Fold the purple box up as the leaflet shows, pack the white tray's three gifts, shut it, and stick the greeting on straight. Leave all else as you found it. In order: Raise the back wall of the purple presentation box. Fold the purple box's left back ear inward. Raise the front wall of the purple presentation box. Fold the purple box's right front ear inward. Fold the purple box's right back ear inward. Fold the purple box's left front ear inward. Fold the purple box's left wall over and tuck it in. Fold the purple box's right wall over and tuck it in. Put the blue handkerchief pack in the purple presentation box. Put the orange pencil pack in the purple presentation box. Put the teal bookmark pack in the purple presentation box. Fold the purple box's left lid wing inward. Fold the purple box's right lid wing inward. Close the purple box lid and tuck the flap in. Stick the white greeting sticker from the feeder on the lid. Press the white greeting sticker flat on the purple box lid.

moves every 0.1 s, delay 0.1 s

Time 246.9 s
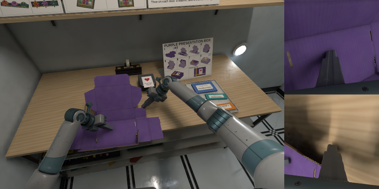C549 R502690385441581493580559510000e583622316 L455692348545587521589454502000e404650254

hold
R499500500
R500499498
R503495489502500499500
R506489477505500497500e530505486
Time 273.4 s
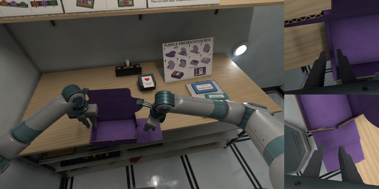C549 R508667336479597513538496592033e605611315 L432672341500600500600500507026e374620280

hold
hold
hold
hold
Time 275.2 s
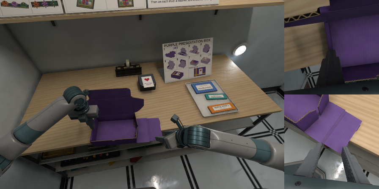C549 R529672324464582545589516542048e634621272 L432675342500600500600500507000e374621281

R538520477506539520500e525502416
R530532482505530516500e512504432
R520544487503520511500e501509447
R510538493502511506500e497509467
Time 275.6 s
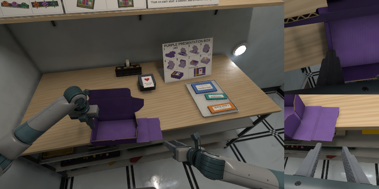C549 R538679318468574560594531513048e639622254 L432675342500600500600500507000e374621282

R504525496
hold
hold
hold
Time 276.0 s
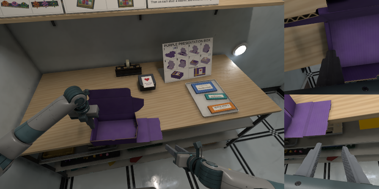C549 R540687317469572563594534507048e639624245 L432675342500600500600500507000e374621282

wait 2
R499500501
L501508498501500498500
L505497496502500495500
L511491494504501490500
L518491491507501484500
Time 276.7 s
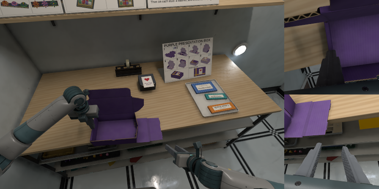C549 R540687317469572563594534507048e639624245 L432675342501600501600499507000e374621281

L522492489509502480500
L524496488510502478500
L525502490510502478500
L527507492510502478500
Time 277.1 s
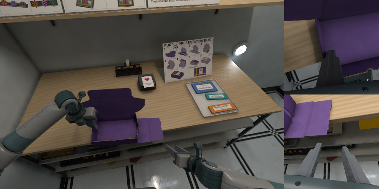C549 R541687316469572562594534507048e639623244 L440673338522597509597478504000e368623268

L530515495510501479500
L532526499508501483500
R498505504 L532536503506500488500
R493516514 L530542506
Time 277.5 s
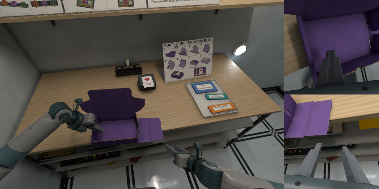C549 R541687316470572562594534507048e639624244 L447677337540590516591459500000e368626260

R488528525 L524543506
R485535531 L515539504
R484534532 L507531502
R485526530
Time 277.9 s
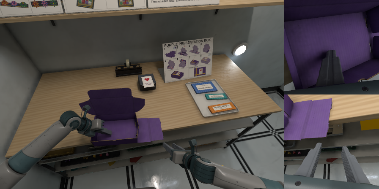C549 R538694322470572562594534507048e634628247 L455690338545587518589454499000e374633258

R489510524e487508520
R494487516500499501500 L500510499
R495467510498499504500
R493455505493497506500
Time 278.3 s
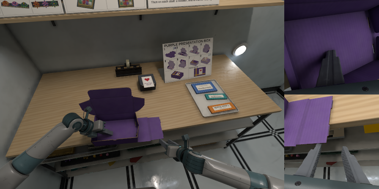C549 R534698331469572563594534507048e630631254 L456692340546587519589454498000e376634258

R488451503488495508500
R484453501484493508500
R479456500480491508500
R476460498478490507500
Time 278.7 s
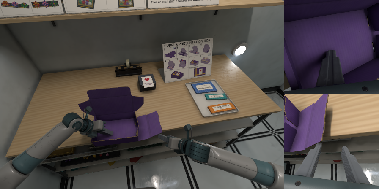C549 R531686332462575554591541507048e634626262 L456692340546587519589454499000e376634258

R472463498477488507500e499471560
R467466499477487505500
R462469500477487504500
R456473500478487502500
